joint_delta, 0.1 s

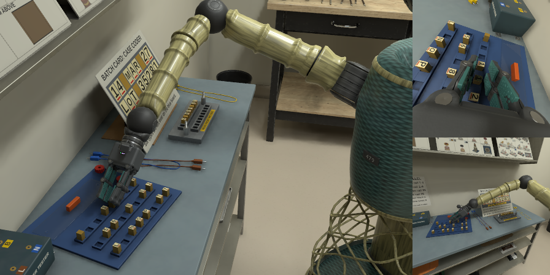R joints 123 49 41 98 101 14 9, 919 -267 52, 67 44 -60, 55 -84 0, 26. Torso joints 451. Base. Camera 1294 830 939, -45 -72 -52, -85 53 1

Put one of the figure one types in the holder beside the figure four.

R501500499501499499501483 B500500500
